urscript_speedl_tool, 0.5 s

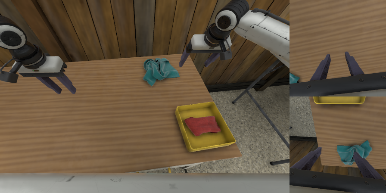R 234 389 469, -1 93 36, -100 0 -2, 112. L -331 410 325, 0 99 11, -100 0 -2, 51. Base. Head 0 55. Camera 1351, 0 81 58, 100 0 0

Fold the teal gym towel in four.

speedl(in_tool([-0.037, 0.012, 0.032, -0.05, -0.10, -0.04]), a=5) # right
rq_move(75) # right
speedl(in_tool([-0.068, -0.188, 0.017, 0.00, -0.23, 0.00]), a=5) # left
rq_move(145) # left
set_base([0.001, 0.000, -0.001])
set_head([0.00, 0.00])
